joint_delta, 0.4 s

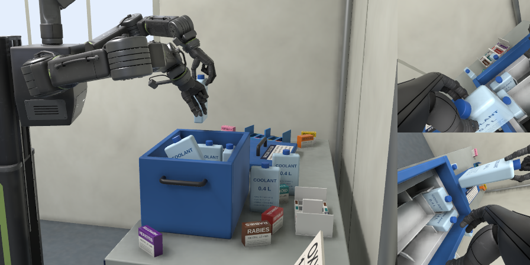R joints 105 43 -98 122 67 -61 9, 497 -80 327, 40 -28 -87, 39 91 -12, 55, tips 12 6 105, 21 73 105, 5 73 105, -8 34 55, -18 33 50. L joints 123 42 -109 106 92 -66 48, 527 124 400, -11 3 -99, -95 28 11, 29, tips 13 -16 105, 20 -57 106, 5 -58 105, -9 -36 47, -18 -35 42. Torso joints 700. Base. Camera 372 -1417 580, 9 97 -23, 100 -9 0

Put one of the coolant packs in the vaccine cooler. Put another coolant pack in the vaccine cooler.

R498489498486502499495500t500500500i501500500m500500500r500500500l500500499 L495501499489503502488485t503473492i498514496m499514494r500500500l500500500 B441443494
